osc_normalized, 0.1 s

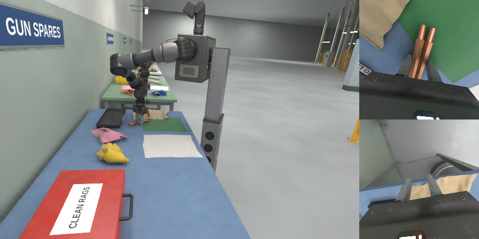R 546 -253 901, 0 0 -100, -88 -48 0, 40. L 387 127 816, 1 0 -100, -88 47 0, 37. Base. Camera -291 1475 1351, 26 -91 -32, -95 -30 7

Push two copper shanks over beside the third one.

[0.000, 0.000, 0.000, 0.000, 0.000, 0.000, 0.27, 0.001, -0.001, 0.012, 0.000, 0.000, 0.000, 0.50, 0.000, 0.000, 0.000]
